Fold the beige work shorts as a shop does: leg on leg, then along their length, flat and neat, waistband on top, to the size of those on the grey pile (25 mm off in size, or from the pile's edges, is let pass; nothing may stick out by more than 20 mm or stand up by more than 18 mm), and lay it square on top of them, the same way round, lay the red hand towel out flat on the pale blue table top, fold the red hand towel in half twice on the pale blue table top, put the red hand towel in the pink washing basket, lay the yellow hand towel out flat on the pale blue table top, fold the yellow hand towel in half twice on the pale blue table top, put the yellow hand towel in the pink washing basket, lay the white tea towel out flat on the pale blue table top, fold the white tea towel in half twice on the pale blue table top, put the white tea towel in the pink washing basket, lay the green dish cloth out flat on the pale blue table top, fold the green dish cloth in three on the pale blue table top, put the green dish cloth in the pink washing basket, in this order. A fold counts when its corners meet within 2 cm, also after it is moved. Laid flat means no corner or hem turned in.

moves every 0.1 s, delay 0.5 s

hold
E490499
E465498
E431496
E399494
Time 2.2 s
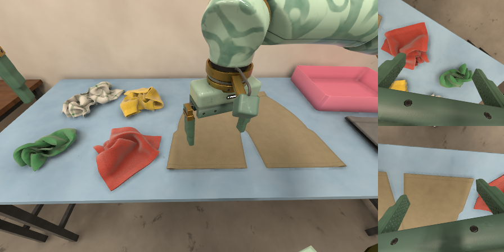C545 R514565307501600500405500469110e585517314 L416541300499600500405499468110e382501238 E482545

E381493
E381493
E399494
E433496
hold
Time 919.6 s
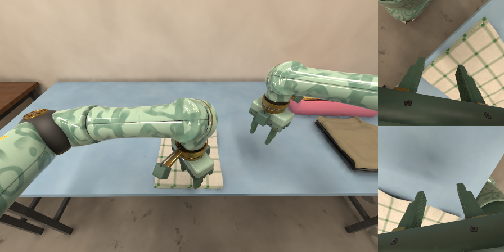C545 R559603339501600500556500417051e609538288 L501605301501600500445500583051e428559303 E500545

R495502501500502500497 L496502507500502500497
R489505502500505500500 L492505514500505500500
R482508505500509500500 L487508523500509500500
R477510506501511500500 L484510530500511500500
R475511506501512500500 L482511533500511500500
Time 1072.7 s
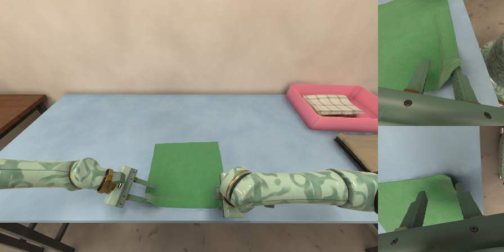C542 R527632306500596529499529404048e599577284 L468632306577564502471537412036e378551275 E500542

hold
hold
L500500500
hold
R500496499499500500495 L498496499499499501500
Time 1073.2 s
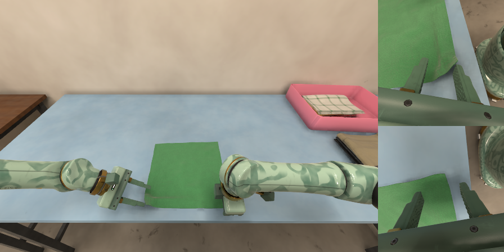C542 R527632303500599514499514401060e599575285 L464631304574567502471535411042e376547274 E500542

R501487497498500500500 L492488498496497504500
R502478496497500500495 L486481496494494507500
R502474496497500500500 L484478496494493509500e498464496
R502478497497500499500 L486481496494494508500e498474494
R501488498 L492490498e499486497
Le501496500
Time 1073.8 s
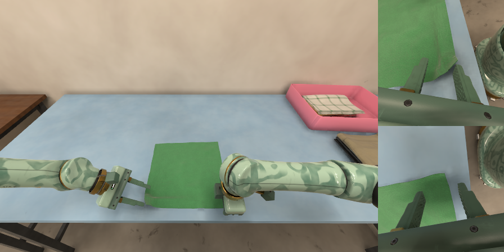C542 R527630302500599512499512401055e599573286 L463629304572569501471532410042e376544274 E500542

hold
hold
hold
hold
L500499500
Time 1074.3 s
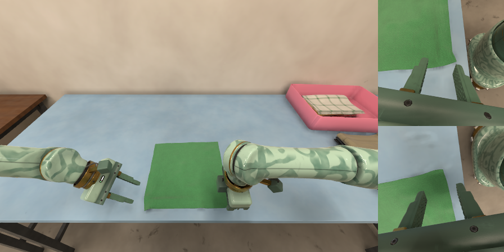C542 R528621301501600509499509400049e599567289 L457622303565576501476522405042e375533272 E500542

hold
L500499499499499501500
R500499501 L500498500497496501500e501498501
R501498502 L500496502495492502500e499497499
R501498502 L500494502492488503500e501497500
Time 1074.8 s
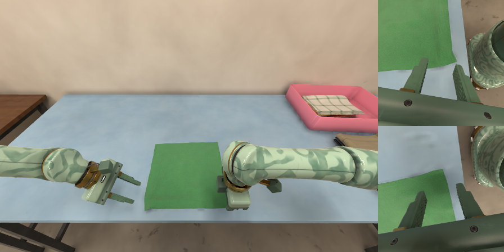C542 R528622301501600509499509400049e599568289 L457623303565576501476522405042e375533272 E500542

R500497503500501501500 L500493503490486503500e503493502
R500498503 L500493503490485503500e502494501
R500498503499500500500 L500494503489485504500e501495501
R500498503 L501494503489484504500e501498501
R500497503 L501495502489484503500e500502500
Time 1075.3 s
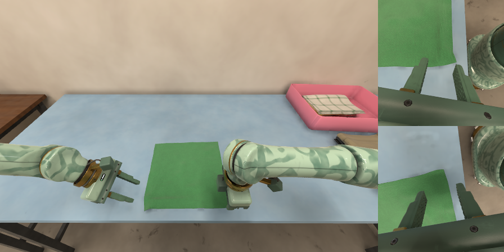C542 R528621302501600509499509400049e600567289 L457620303562579503486514402042e375531272 E500542

R501497503 L501495502490485503500e500505500
R500498504 L500495503489485504500e500506501
R500499504 L500496504489484504500e498507500
R500498504499500501500 L500496503489484504500e498508500
R500497504 L501496503490485503500e499507501
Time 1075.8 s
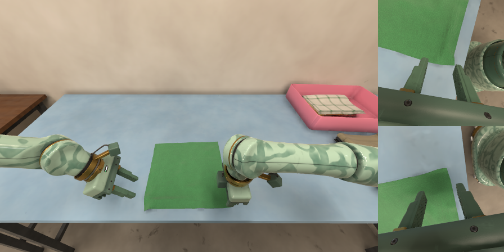C542 R528620304500600508499508400049e599566289 L457617305555583504514495401042e376530272 E500542

R500498504500500500497 L501496503491484503500e501507502
R500499504 L501497504492484504500
R500499504499500500500 L501497504492483504500
R500499504 L502497504492483503500
R500498504 L502497505493483503500
